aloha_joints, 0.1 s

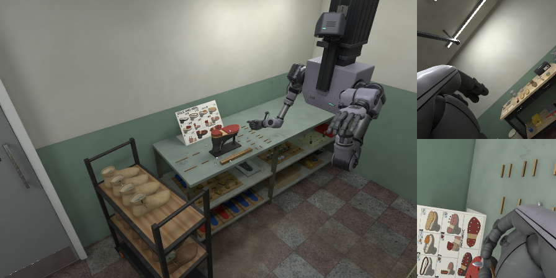R joints -57 29 86 -65 -60 -86, 70 -610 227, 72 -69 3, -50 -56 -66, 3, tips 15 31 109, 22 55 110, 5 44 67, -12 42 60, -27 38 54. L joints 44 12 138 1 -105 0, 513 339 733, 63 20 -75, -77 -1 -64, 96, tips 15 12 123, 26 -105 124, 5 -106 125, -16 -106 122, -40 -102 103. Torso joints 718. Base. Camera 1322 727 1232, -46 -71 -54, -82 56 -3
[0.767, 0.215, 2.409, 0.010, -1.834, 0.005, 1.00, 0.015, 0.012, 0.123, 0.026, -0.105, 0.124, 0.005, -0.106, 0.125, -0.016, -0.106, 0.122, -0.040, -0.102, 0.103, -0.987, 0.504, 1.494, -1.133, -1.052, -1.496, 0.04, 0.015, 0.031, 0.109, 0.022, 0.055, 0.110, 0.005, 0.044, 0.067, -0.012, 0.042, 0.060, -0.027, 0.038, 0.054, 0.718, 0.000, 0.000, 0.000]

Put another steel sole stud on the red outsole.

[0.767, 0.215, 2.409, 0.010, -1.835, 0.005, 1.00, 0.015, 0.012, 0.123, 0.026, -0.105, 0.124, 0.005, -0.106, 0.125, -0.016, -0.106, 0.122, -0.040, -0.102, 0.103, -0.982, 0.523, 1.546, -1.085, -1.102, -1.380, 0.00, 0.017, 0.036, 0.107, 0.022, 0.052, 0.108, 0.005, 0.044, 0.066, -0.012, 0.042, 0.060, -0.028, 0.038, 0.054, 0.718, 0.000, 0.000, 0.000]
